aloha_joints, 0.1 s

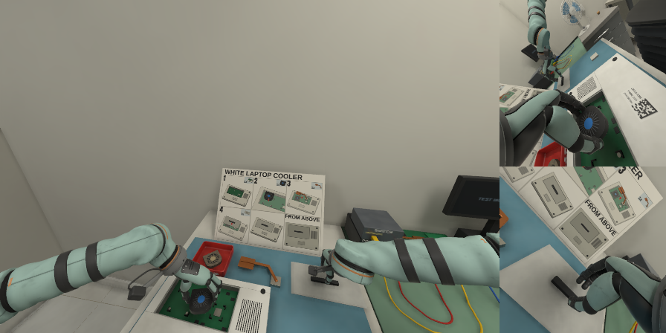R joints 100 60 -105 108 -148 67 -102, 560 -185 48, 1 0 -100, 99 -14 1, 24, tips 13 21 104, 18 58 105, 3 57 105. L joints 61 68 -52 112 119 -67 -14, 453 159 75, 0 -1 -100, -16 99 -1, 50, tips 14 -7 105, 18 -70 105, 3 -70 106. Torso joints 227. Base. Camera 168 8 541, 93 8 -35, 8 -100 -1
[1.061, 1.195, -0.913, 1.947, 2.076, -1.177, -0.242, 0.62, 0.014, -0.007, 0.105, 0.018, -0.070, 0.105, 0.003, -0.070, 0.106, 1.745, 1.047, -1.832, 1.880, -2.584, 1.168, -1.779, 0.29, 0.013, 0.021, 0.104, 0.018, 0.058, 0.105, 0.003, 0.057, 0.105, 0.227, 0.000, 0.000, 0.000]

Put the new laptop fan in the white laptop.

[1.052, 1.200, -0.885, 1.820, 2.272, -1.324, -0.489, 0.44, 0.014, -0.034, 0.100, 0.017, -0.053, 0.103, 0.003, -0.061, 0.104, 1.745, 1.047, -1.832, 1.880, -2.584, 1.168, -1.779, 0.29, 0.013, 0.021, 0.104, 0.018, 0.058, 0.105, 0.003, 0.058, 0.105, 0.227, 0.000, 0.000, 0.000]
